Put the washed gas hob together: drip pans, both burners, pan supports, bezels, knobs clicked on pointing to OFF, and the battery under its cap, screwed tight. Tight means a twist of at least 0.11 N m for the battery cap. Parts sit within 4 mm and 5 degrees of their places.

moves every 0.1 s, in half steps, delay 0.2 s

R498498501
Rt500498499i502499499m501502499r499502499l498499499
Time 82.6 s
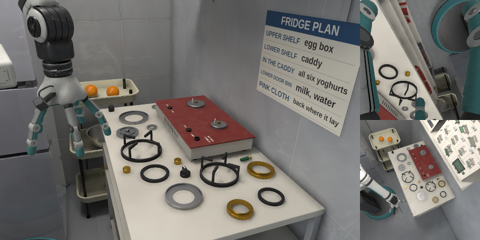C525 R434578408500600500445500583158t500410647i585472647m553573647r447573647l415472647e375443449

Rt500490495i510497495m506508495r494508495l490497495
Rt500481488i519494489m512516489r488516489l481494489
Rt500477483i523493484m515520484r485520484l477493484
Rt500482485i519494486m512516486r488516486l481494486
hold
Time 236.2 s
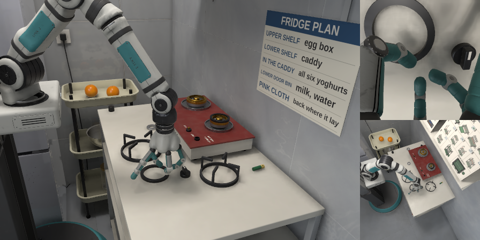C525 R489642464500600500579500438026t500479632i612463630m512517633r488517633l387463629e426501481

R497538499
R498524501t500502500m499498500r501498500
R498512501t500505500m497496500r503496500
R498504501m497496500
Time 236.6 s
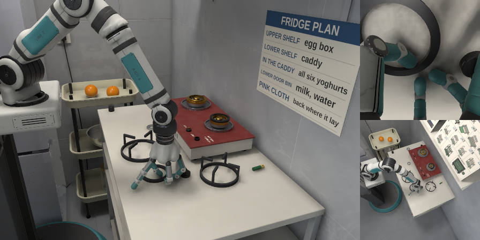C525 R489650464500600500579500438025t500479632i612463630m512517633r488517633l387463629e430506480

Rt500504500m497496500r503496500
Rt500504500m497496500r503496500
Rt500504500m497496500
Rt500504501m498496501r502497501
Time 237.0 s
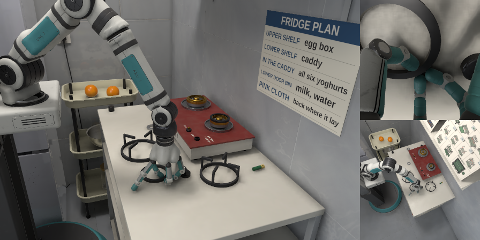C525 R490651464500600500579500438013t500485632i612463630m508512632r491512632l387463629e430507480

Rt500499501m498496501r500500501
R497502499t500502499m499498499r501498499l501500501
Rt500507494i496501504m496495494r504494494l505501504
Rt500513489i494502505m494492490r507491490l506502505
Rt500513489i494502505m493490490r508490490l506502505
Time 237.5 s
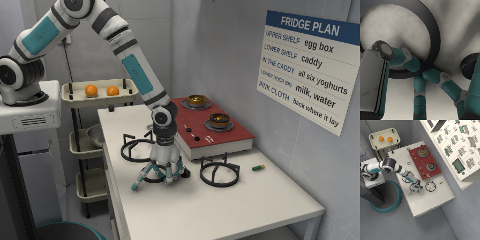C525 R490651464500600500579500438009t500486633i612463630m507509633r492510632l387464629e430507480

Ri494502505l506502505
R497498499t500513490i494502505r508490491l506502505
R497484499
R498462501i494502505l506502505
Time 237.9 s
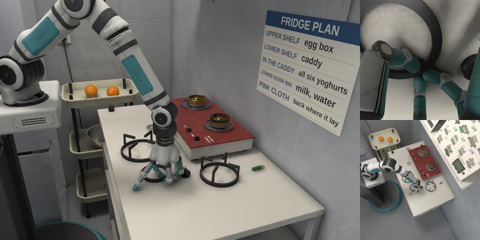C525 R489651464500600500579500438008t500487632i608465633m506510632r492510632l392465633e430507480

R500430507i494502505l506502504
R502404515i494502504l506502504
R505396527i497501502l506502504
R510400539499500498500l507502504
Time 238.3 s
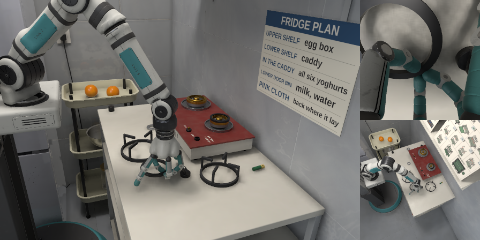C525 R490640465500600500579500438008t500488632i602467639m506510632r492510632l399467638e423499482

R517414558l507502504
R525432577499500498500
R529458591497500499500l505502502
R529480600499500498500
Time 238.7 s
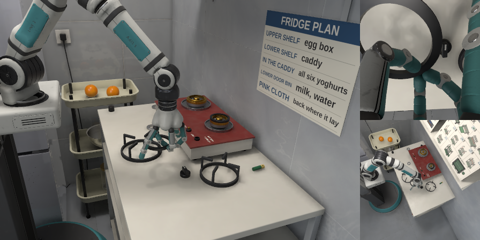C525 R493619475502600499579498438008t500488632i596469642m506510632r492510632l406469643e415491490

R532492603498500497500
R532496603498500497500
R532498603
R532500603500500496500
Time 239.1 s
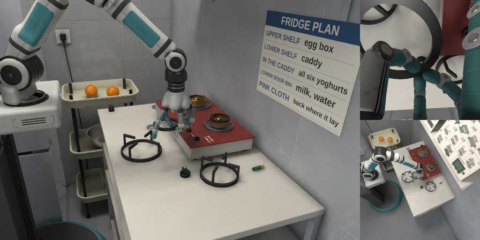C525 R501615498503600496578495438008t500488632i596469642m506510632r492510632l411471645e417493499

R532498603
R530498601498500497500
R532498600498500497500
R532498603500500496500
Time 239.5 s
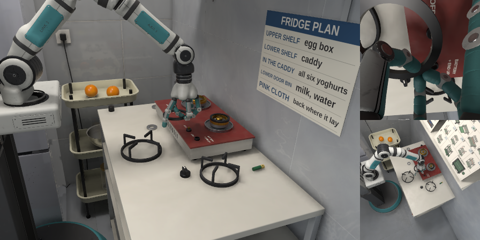C525 R509615521506600495578492438008t500488632i596469642m506510632r492510632l411471645e422498509

R532498603
R530498601498498497500
R532498600498498497500
R533498602500500496500
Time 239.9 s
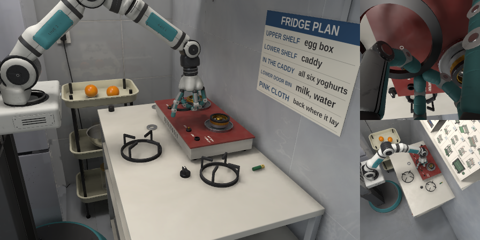C525 R517615544508599493578490438008t500488632i597469642m506510632r492510632l411471645e428506520

R530498601500500496500
R529498600
R531502594498500497500
R529506588
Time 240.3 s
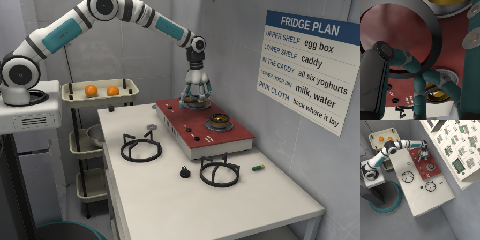C525 R524615567510599491578487439008t500488632i597469642m506510632r492510632l411471645e433519532

R521508567501500497500
R512510542
R506506520
hold
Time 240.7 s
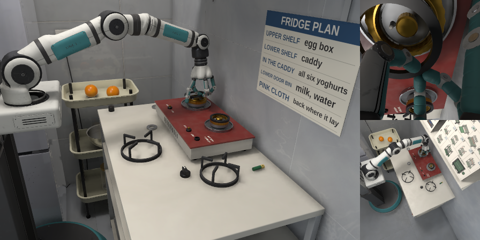C525 R530618585511599490578485439008t500488632i597469642m506510632r492510632l411471645e437536540

hold
hold
hold
R500498496m494488490r509490490
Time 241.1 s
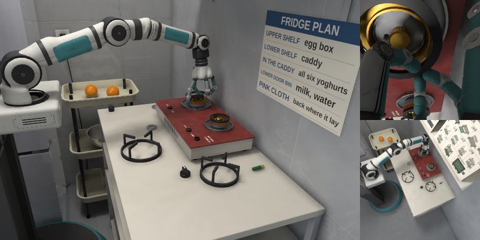C525 R531618587512599490578484439008t500488632i597469642m506510632r492510632l411471645e437537541

R500498493
hold
hold
hold
R498500497499500498500
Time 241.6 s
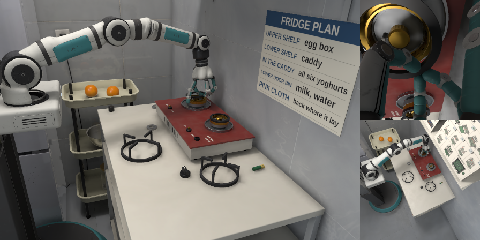C525 R531619586512599490578484439008t500488632i597469642m506510632r493510632l411471645e438537541

R498504497
R501506497
R501508494504500502500
R501508494506500506500
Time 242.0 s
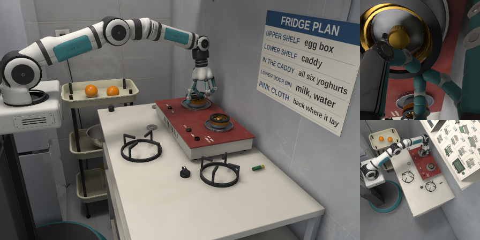C525 R531620586513599489578484439008t500488632i597469642m506510632r493510632l411471645e438538541

R501506494507500507500
R500506496507500507500
R500504496505500508500
hold
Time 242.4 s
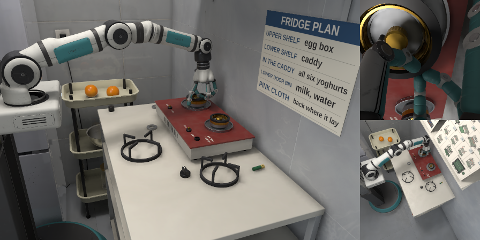C525 R532622586508600494578490438008t500488632i597469642m506510632r493510632l411471645e440541539

R498500497
R498498497502500499500
hold
hold
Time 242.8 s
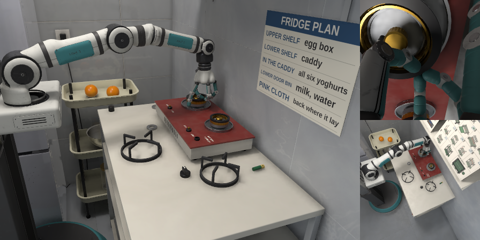C525 R532623586506600495578493438008t500488632i597468642m506510632r493510632l411471645e440543539

Rt500510493i502499499m496491493r507493493
R498496497t500503498i501500500m498497498r502497498
Rt500499500m500501500r499500500
Ri499500501r499501500
Rt500499500m501501500
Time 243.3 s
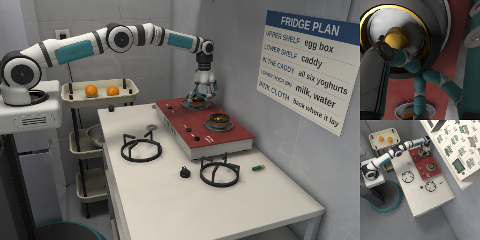C525 R532622586506600496578493438008t500488632i598468641m507510632r493510632l411471645e440543539

Rt500499500m501501500r499501500
Rt500497500i503499498m503503500r498503500l496499498
R496496498t500496500i509497494m503504500l488496494
R496484498i511497492l483494490
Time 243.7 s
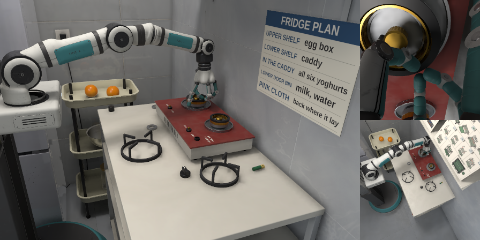C525 R532622586506600496578493438012t500486632i597468642m507511632r491511632l410471645e440543539

R498474497i508498494l485495490
R499476484l488496491
R500482467500502500500i504499496l492497493
R501486438501504502500i504498496r500501500
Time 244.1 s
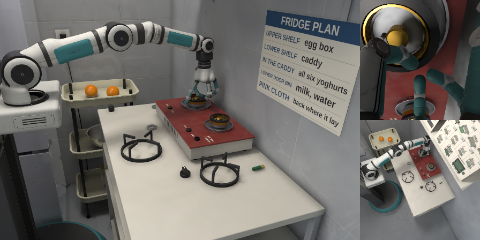C525 R532619585506600496578493438019t500482632i606466635m510514632r490514632l394466635e440540538

R502488413501506502500
R506490400501506502500i506498494l497499497
R504494398501506502500
R503498396503506501500
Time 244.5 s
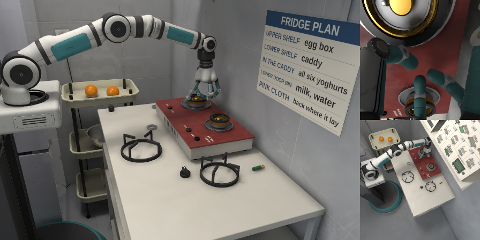C525 R533617570505600496576494436019t500482632i607465634m510515632r490514632l390464632e439528530

R503498396503506501500
R505496395501506502500
R506496397499508503500
R506498397500508500500
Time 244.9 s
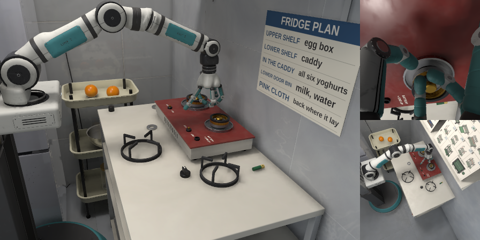C525 R534616548504600498573495432020t500482632i608465633m510515632r490515632l388463630e439520519

R504500398500506500500
R503498396501506502500
R504498398501506502500
R506498397501506502500
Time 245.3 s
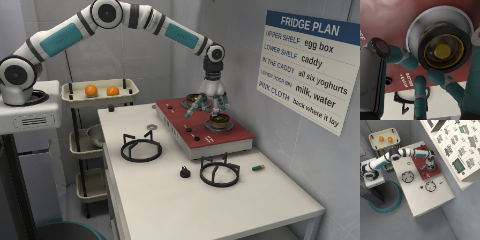C525 R535616525503600498570496428020t500482632i608465633m510515632r490515632l388463630e439517508

R506498397501506502500
R503502396501508502500
R503506399500508500500
R504510401500506500500
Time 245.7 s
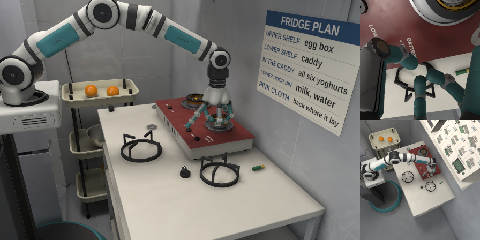C525 R536617502501600499566498425020t500482632i608465633m510515632r490515632l388463630e440517498

R504516401501506502500
R504528408501506502500
R502536421498506501500
R501536450
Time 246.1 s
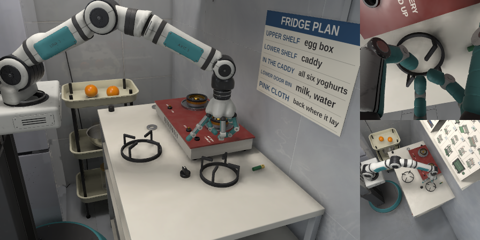C525 R537620480501600500562500422020t500482632i608465633m510515632r490515632l388463630e442521488

R501530478
R499516494500500500500
hold
hold
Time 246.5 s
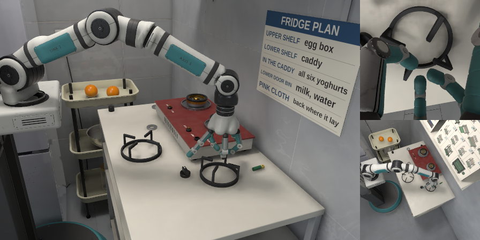C525 R537628470500600500560500420020t500482632i608465633m510515632r490515632l388463630e444526485

hold
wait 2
R498498504
hold
R497498502
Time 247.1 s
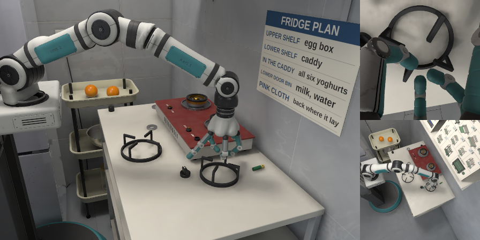C525 R537628470500600500560500420020t500482632i608465633m510515632r490515632l388463630e444526485

hold
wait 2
Rt500495503m503503503r497503503
Rt500472513m516522514r484522514
Rt500435511m538552513r462552513l499500498
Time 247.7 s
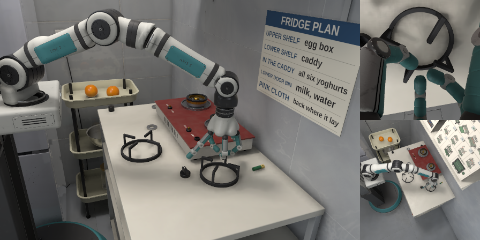C525 R537628471500600500560500420021t500482633i608465633m511515633r489515633l388463630e444526485

Rt500418497m550569498r450569498
Rt500429483m545561483r455561483l499500498
Rt500459482m528538480r472538480
Rt500483489
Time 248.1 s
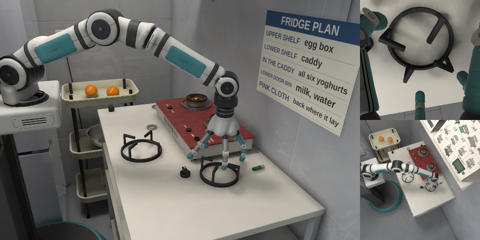C525 R537628471500600500560500420158t500400638i608465633m557579642r443579642l390464632e444526485

hold
hold
Rt500503503i500500498m497496503r503497503l500500499
Rt500507506i497501500m495493505r505493505l504501501
Rt500510509i492502503m493491508r507490508l507502503
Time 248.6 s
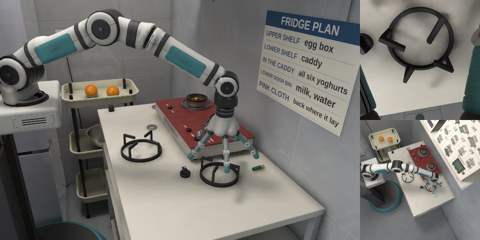C525 R537628471500600500560500420158t500383627i608465633m569595629r431595629l391465633e444526485

Rt500511509i493502504m493491508r507490508l507502503
Rt500511508i492503505m493491507r507491507
Rt500512507i491503506m495493505r506492506l505502503
Rt500512507i489504507m495493505r506492506l508503505
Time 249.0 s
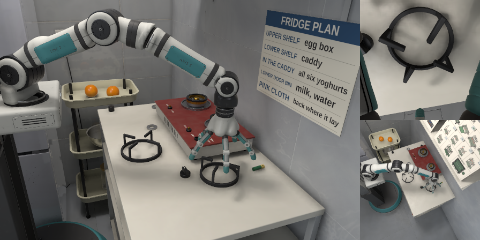C525 R537628471500600500560500420158t500395637i602467636m562585637r438585637l399467637e444526485

Rt500510506i489504508m495492506r506492507l510504507
Rt500507504i489503506m494492506r506492505l511504507
Rt500506502i490503504m494491504r506491503l512504505
Rt500506501i494502502m494492502r504495501l512504503
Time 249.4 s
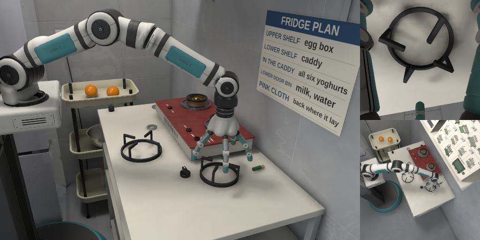C525 R537628471500600500560500420158t500408645i590471644m556577644r445576644l407470642e444526485

Rt500505500i496501500m498497500r502497500
Rt500504500i496501500m498497500r502498500
Rt500496500i494502502m496495502r504494502l506502502
Rt500507503i480507503m488483503r512483503l519506503
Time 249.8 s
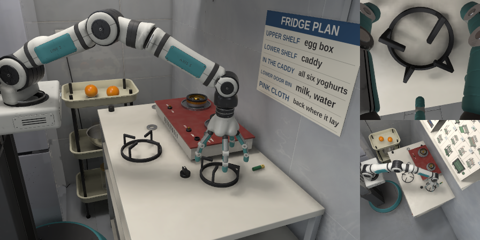C525 R537628471500600500560500420154t500415647i582473647m550569647r450569646l420474646e444526485

Rt500501500i499500500m499500500r500499500l500499500
Rt500506501i495502501m497496501r503495501l506502501
Rt500498498i510497498m506508498r494508498l490497498
Ri506498498m504505498
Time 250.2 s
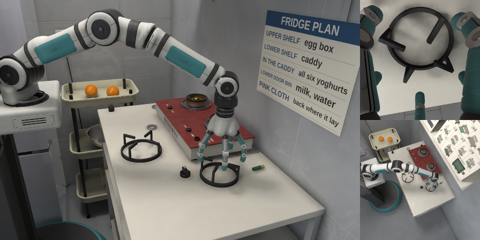C525 R537628471500600500560500420138t500418648i571477649m544561649r456560649l429477649e444526485

hold
Rl497499499
hold
hold
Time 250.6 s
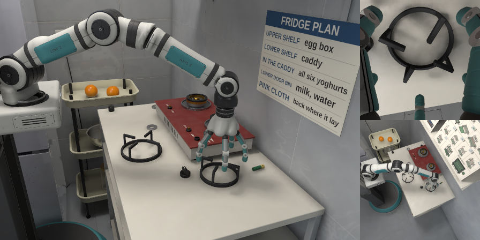C525 R537628471500600500560500420149t500417647i579474647m549567647r451566647l421475647e444526485

R498510501
R498526501
R498550501
R497564499
R497556499
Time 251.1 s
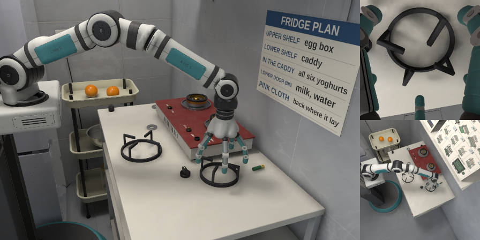C525 R537632471500600500560500420150t500417647i579474647m549567646r451566647l421475647e446529485

R497540499
R497528499
R498520501t500503500i498501500m499498500r501499500l501500500
R498512501t500506500i495502500m497496500r503497500l505501500
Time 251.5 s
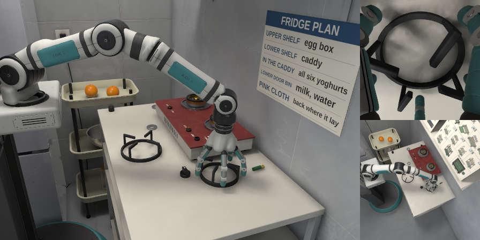C525 R537644471500600500560500420150t500417647i579474647m549567646r451566647l421475647e448535484

Rm497496500
Ri496501500m497496500r502497500l504501500
Rt500502500i496501500m497496500r502497500l504502500
Ri496501500m497496500r502497500l504502500
